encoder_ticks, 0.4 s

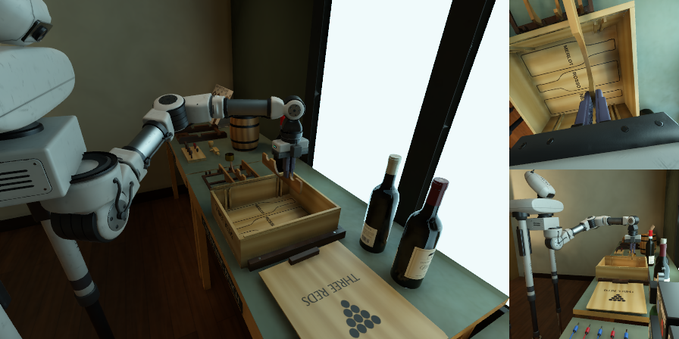R joints -61 110 92 85 70 90 -116, 780 165 182, 0 0 -100, 100 4 0, 7. Torso joints 553. Base. Camera 377 -508 576, 34 83 -44, 92 -38 1
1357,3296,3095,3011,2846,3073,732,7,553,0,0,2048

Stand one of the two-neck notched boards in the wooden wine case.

1474,3274,3116,2950,2866,3068,679,0,553,0,0,2048
